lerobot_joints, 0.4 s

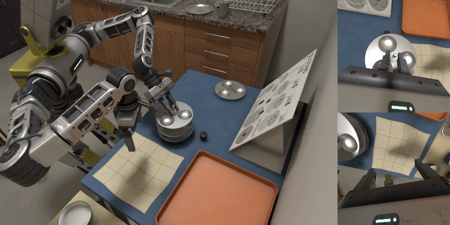R joints 107 62 -87 112 -75 104 -127, 387 -265 1025, 0 0 -100, 0 -100 0, 110. L joints 104 10 -103 99 -116 57 -113, 493 -98 968, 55 -36 -75, -56 -83 -1, 20. Torso joints 360. Base. Camera 578 -714 1569, -12 70 -70, 99 10 -7
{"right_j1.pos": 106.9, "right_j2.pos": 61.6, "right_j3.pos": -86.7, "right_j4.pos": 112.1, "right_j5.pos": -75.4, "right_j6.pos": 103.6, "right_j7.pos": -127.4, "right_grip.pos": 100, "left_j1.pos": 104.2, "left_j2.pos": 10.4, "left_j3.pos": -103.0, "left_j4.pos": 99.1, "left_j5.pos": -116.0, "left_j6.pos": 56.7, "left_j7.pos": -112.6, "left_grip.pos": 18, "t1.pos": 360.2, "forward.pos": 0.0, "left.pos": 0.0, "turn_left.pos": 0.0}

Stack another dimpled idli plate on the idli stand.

{"right_j1.pos": 106.9, "right_j2.pos": 61.6, "right_j3.pos": -86.7, "right_j4.pos": 112.1, "right_j5.pos": -75.3, "right_j6.pos": 103.6, "right_j7.pos": -127.4, "right_grip.pos": 100, "left_j1.pos": 103.1, "left_j2.pos": 9.9, "left_j3.pos": -104.5, "left_j4.pos": 99.1, "left_j5.pos": -118.3, "left_j6.pos": 55.9, "left_j7.pos": -110.4, "left_grip.pos": 40, "t1.pos": 359.7, "forward.pos": -0.1, "left.pos": 0.0, "turn_left.pos": 0.0}
